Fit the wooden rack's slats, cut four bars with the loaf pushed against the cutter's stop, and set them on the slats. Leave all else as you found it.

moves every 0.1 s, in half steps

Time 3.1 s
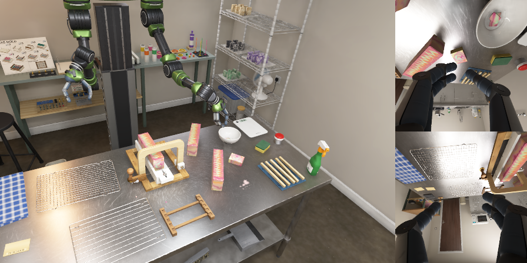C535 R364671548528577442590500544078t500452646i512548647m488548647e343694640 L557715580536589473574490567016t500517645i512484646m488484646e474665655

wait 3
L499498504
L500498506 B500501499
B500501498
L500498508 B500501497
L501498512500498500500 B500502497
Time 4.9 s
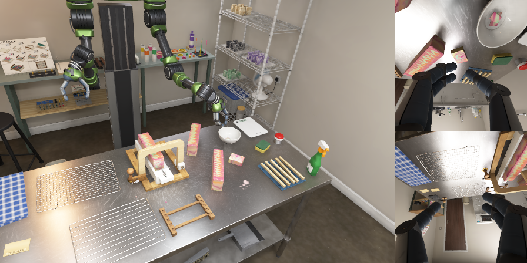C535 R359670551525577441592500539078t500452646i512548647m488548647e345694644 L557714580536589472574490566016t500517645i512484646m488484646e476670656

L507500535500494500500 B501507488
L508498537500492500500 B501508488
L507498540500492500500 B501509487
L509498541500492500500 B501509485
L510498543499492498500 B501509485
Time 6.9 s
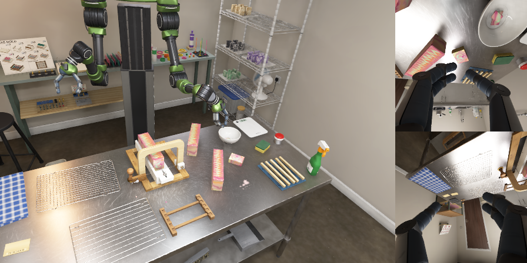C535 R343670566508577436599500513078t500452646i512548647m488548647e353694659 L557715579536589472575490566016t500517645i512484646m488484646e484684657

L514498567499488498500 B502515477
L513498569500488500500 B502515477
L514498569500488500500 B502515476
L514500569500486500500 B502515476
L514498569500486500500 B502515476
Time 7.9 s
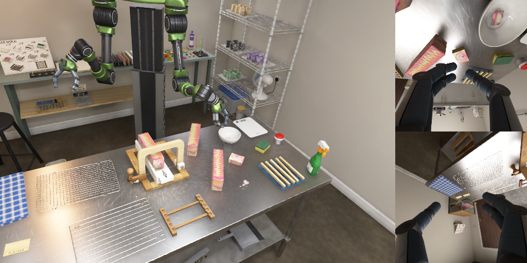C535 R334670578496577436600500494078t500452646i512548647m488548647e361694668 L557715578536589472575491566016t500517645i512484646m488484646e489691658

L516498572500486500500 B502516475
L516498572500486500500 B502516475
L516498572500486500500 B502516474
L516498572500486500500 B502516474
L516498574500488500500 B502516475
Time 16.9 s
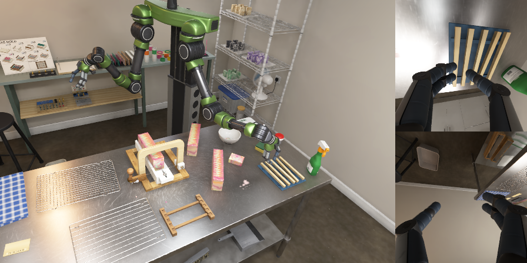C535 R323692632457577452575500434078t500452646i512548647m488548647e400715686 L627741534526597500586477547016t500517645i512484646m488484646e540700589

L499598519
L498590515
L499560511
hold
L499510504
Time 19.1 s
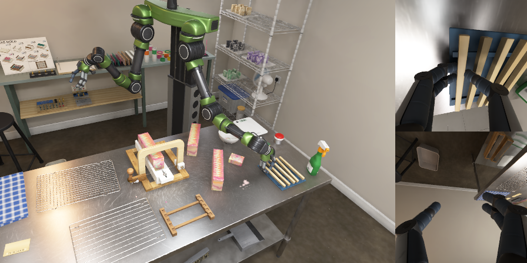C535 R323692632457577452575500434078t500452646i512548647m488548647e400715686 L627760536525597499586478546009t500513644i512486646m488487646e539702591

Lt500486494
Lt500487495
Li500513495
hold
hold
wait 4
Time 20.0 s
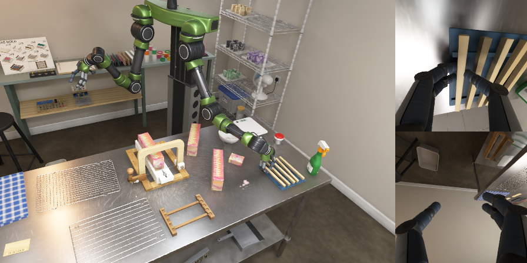C535 R323692632457577452575500434078t500452646i512548647m488548647e400715686 L627760536525597499586478546009t500512644i512486646m488487646e539702591

L498468501
L495438497
L482422486500508500500m500513495
L464426473500516500500
L436446449500528500500
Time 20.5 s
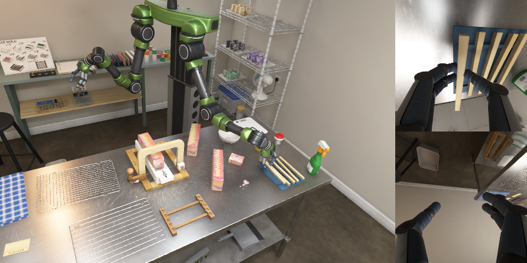C535 R323692632457577452575500434078t500452646i512548647m488548647e400715686 L623749533525597498588478542009t500512644i512486646m488487646e537703592

L414462426500538500500
L394478407500546500500
L382488395500552500500
L377494390499556498500
L372496388498558499500
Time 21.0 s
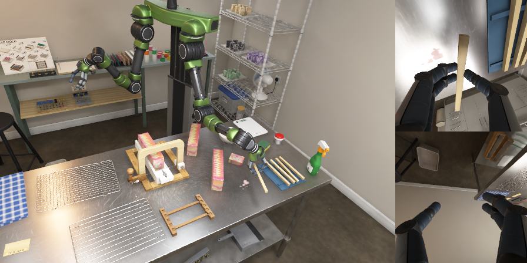C535 R323692632457577452575500434078t500452646i512548647m488548647e400715686 L601745513524597490597477510009t500512644i512486646m488487646e527705590

L372496388498558499500
L372496388498558501500
L372496388498556501500t500488495m500513494
L372496388498556501500
L372496388498558501500
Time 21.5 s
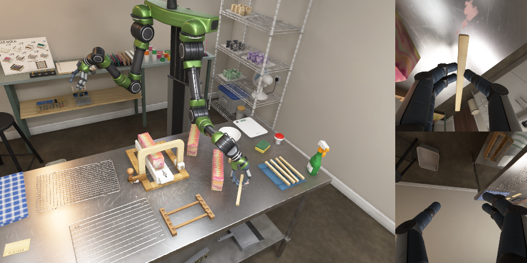C535 R323692632457577452575500434078t500452646i512548647m488548647e400715686 L578745491519596482594476475009t500513644i512486646m488487646e519705586

L372494388500558500500
L372494388498558501500
L372494386498558501500
L372496388498558501500
L372496388498556501500
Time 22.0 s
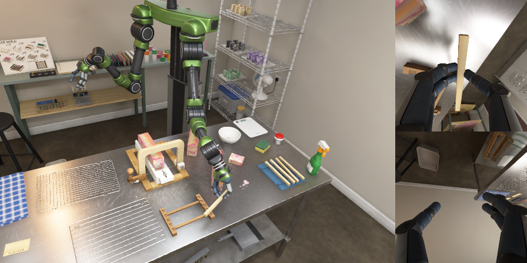C535 R323692632457577452575500434078t500452646i512548647m488548647e400715686 L549745464510596475573476436009t500513644i512486646m488487646e514700576

L378498392498554501500
L388504400498550501500
L407516417498542501500
L429528438498532501500
L457546462498522501500
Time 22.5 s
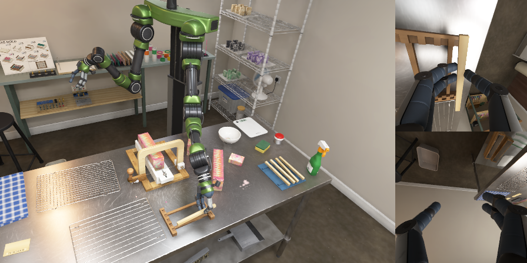C535 R323692632457577452575500434078t500452646i512548647m488548647e400715686 L528748446502596473550476417009t500513644i512486646m488487646e509689562

L478554481
L491544496t500489496i500514494m500513494
hold
hold
hold
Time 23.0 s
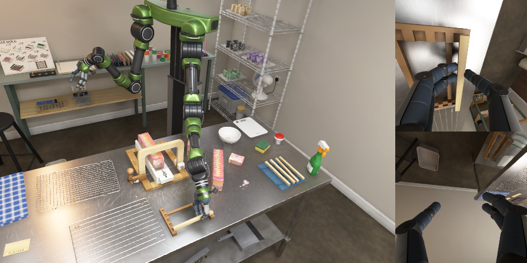C535 R323692632457577452575500434078t500452646i512548647m488548647e400715686 L526755444501596473547476415009t500513644i512487646m488487646e509684558

hold
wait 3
L501494504
hold
hold
hold
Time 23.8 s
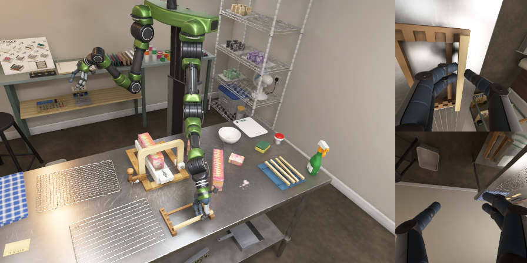C535 R323692632457577452575500434078t500452646i512548647m488548647e400715686 L526755444501596473547476415009t500513644i512487646m488487646e509684558

L494498510500502500500
L491500513
L491504513
L494502508
L497504505
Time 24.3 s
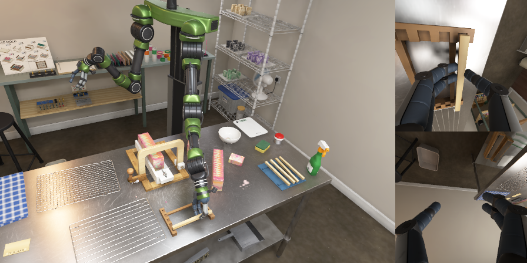C535 R323692632457577452575500434078t500452646i512548647m488548647e400715686 L525756445501596473547476415009t500513644i512487646m488487646e509686560

L499504504
L501506504
L501506504
L501506502
L499506502t500491497i500510496m500510496
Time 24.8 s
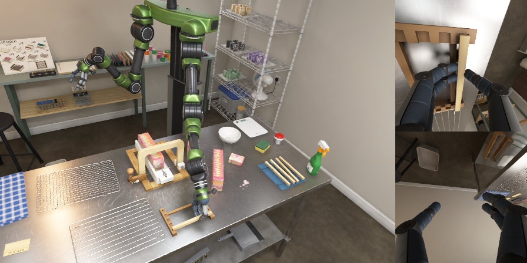C535 R323692632457577452575500434078t500452646i512548647m488548647e400715686 L525758445501596473547476415009t500513644i512487646m488487646e509685559

Lt500497499i500503499m500503499
L498498507t500501500i500499500m500499500
Lt500502500i500498500m500498500
L498494509t500502500i500497500m500497500
L500488506
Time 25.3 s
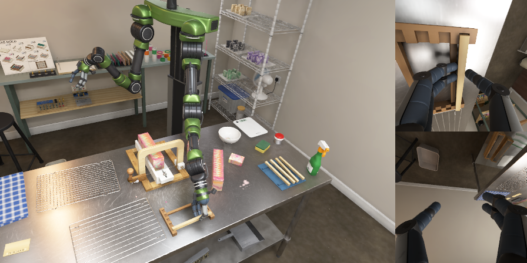C535 R323692632457577452575500434078t500452646i512548647m488548647e400715686 L525758446501596473547476415014t500516645i512484646m488485646e509686559

L499482504
L499484504
Lt500501500m500499500
Lt500502500i500499500m500499500
hold
Lm500499500
Lt500501500
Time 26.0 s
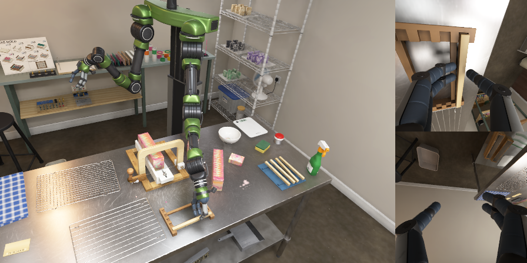C535 R323692632457577452575500434078t500452646i512548647m488548647e400715686 L525756446501596473547476415018t500518645i512482647m488483646e508687560

L503480503
L506452507
L517432518501494502500
L535428536501486502500
L561442558501474502500
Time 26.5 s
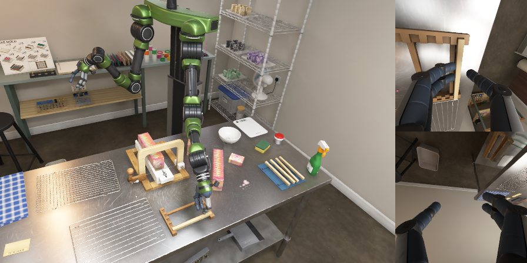C535 R323692632457577452575500434078t500452646i512548647m488548647e400715686 L528747449501596473551476417019t500519645i512482647m488482646e509690564

L588460580500464500500
L609476597500454500500
L621486608500450500500
L628490612500446500500
L629492616502446499500
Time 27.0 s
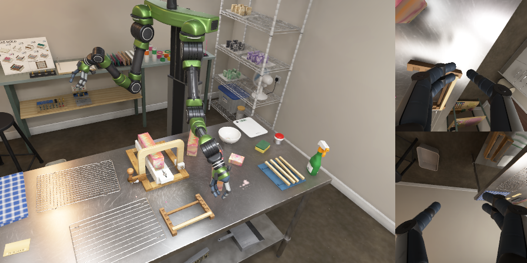C535 R323692632457577452575500434078t500452646i512548647m488548647e400715686 L549743466508596474572476435019t500519645i512482647m488482646e513701577

L631492616502446499500
L631494616502446499500
L631494616502444499500
L631494616502444499500
L631494616502444499500
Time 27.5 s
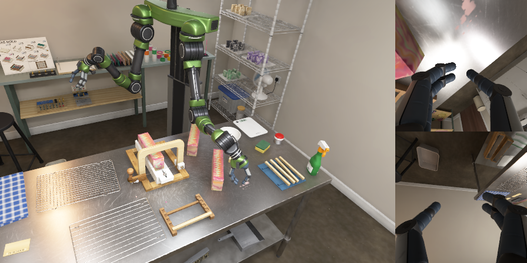C535 R323692632457577452575500434078t500452646i512548647m488548647e400715686 L576742490517596480591477467019t500519645i512482647m488482646e519706586

L630494614500446500500
L630492614500446500500
L631494616502446499500
L631494616502446499500
L631494616502446499500
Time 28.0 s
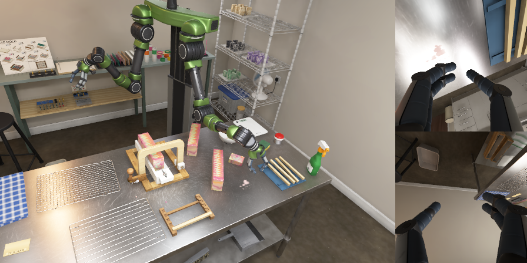C535 R323692632457577452575500434078t500452646i512548647m488548647e400715686 L605741515523597489597478507019t500519645i512482647m488482646e527706591

L630494614502446499500
L628494612502446499500
L617502603502450499500
L601512589500458500500
L577528568500468500500
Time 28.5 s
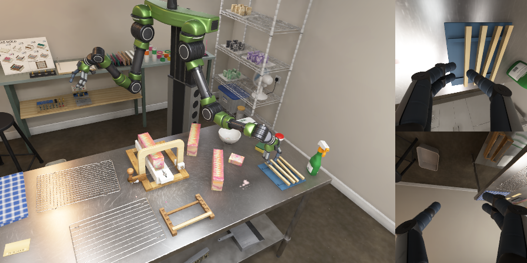C535 R323692632457577452575500434078t500452646i512548647m488548647e400715686 L630742536525597498589478540019t500519645i512482647m488482646e539701591

L550544547500480500500
L528556528501488498500
L512568513
L504560507
hold
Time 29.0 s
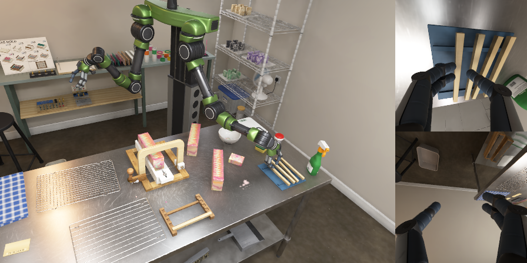C535 R323692632457577452575500434078t500452646i512548647m488548647e400715686 L635754540526597500586477546019t500519645i512482647m488482646e543700592

L499516504498500501500
hold
hold
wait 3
L500498500
hold
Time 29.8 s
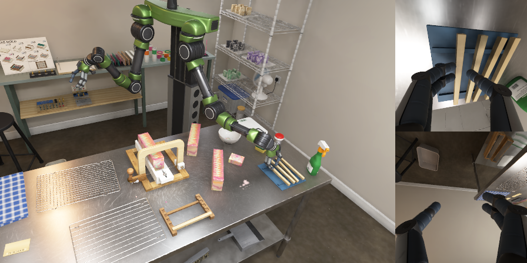C535 R323692632457577452575500434078t500452646i512548647m488548647e400715686 L635755540525597500586478546019t500519645i512482647m488482646e543700592

L500498500
hold
hold
L499508502
L499520504
L499524504
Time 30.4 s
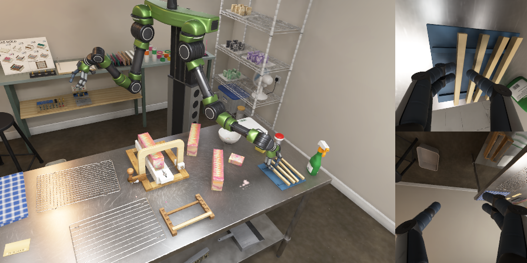C535 R323692632457577452575500434078t500452646i512548647m488548647e400715686 L634756540525597500586478546019t500519645i512482647m488482646e543700592

L499522504
L499514502
L499510502
hold
hold
